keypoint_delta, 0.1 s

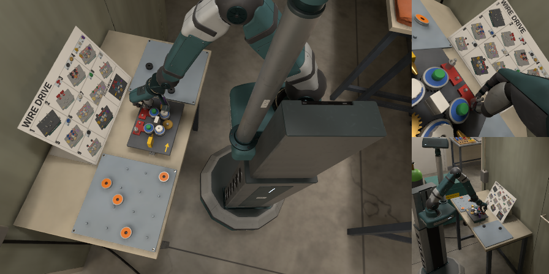R -200 888 508, 0 99 11, -100 0 1, 4, tips 15 32 124, 16 58 125, 7 45 64. Base. Camera 1827, 4 92 39, 100 -5 0

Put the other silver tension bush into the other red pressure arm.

R500501500504500500495500500t500497500i499503500m500500500 B500500500
